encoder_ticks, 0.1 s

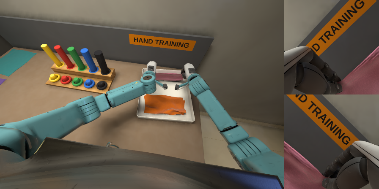R joints 29 20 -34 86 -15 -38 48, 628 -171 910, 53 3 -85, 85 5 53, 0, tips 14 37 123, 21 49 125, 4 51 124. L joints 44 6 -62 73 -29 -60 78, 618 23 910, 53 3 -85, -84 -5 -53, 0, tips 15 -36 125, 21 -49 125, 5 -47 126. Torso joints 370. Base. Head 9 57. Camera 117 10 1412, 53 8 -84, 15 -99 0
2378,2273,1657,3027,1876,1614,2592,0,14,37,123,21,49,125,4,51,124,2547,2111,1338,2884,1713,1360,2932,0,15,-36,125,21,-49,125,5,-47,126,370,0,0,2048,2145,2700

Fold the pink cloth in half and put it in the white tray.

2369,2274,1659,3033,1871,1615,2594,0,16,43,122,20,43,122,4,51,124,2540,2114,1337,2890,1707,1358,2935,0,16,-49,121,20,-43,123,5,-43,124,370,0,0,2048,2144,2701
